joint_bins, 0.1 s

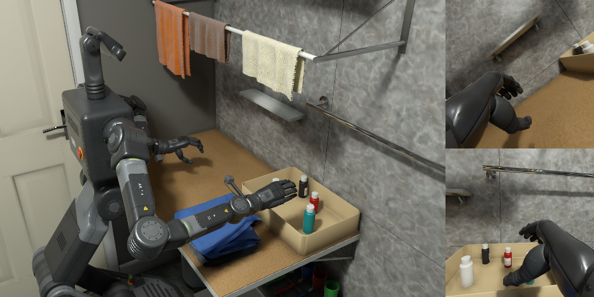R joints -30 59 18 110 2 -2 95, 457 -422 982, 69 45 -56, 72 -39 57, 91, tips 15 -6 124, 21 100 126, 4 100 125, -13 100 122, -27 96 106. L joints 59 34 -110 132 -33 -94 99, 387 51 927, 66 -11 -74, -73 13 -67, 50, tips 15 -14 124, 21 -79 125, 4 -80 125, -13 -80 122, -27 -82 109. Torso joints 330. Base. Camera -346 -1392 1806, 46 76 -46, 85 -52 -1

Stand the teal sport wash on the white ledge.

130 128 129 133 132 109 131 240 128 128 128 128 128 128 128 128 128 128 128 128 128 128 128 128 128 128 128 128 128 128 134 128 128 128 128 128 128 128 128 128 128 128 128 128 128 128 128 128 128 128
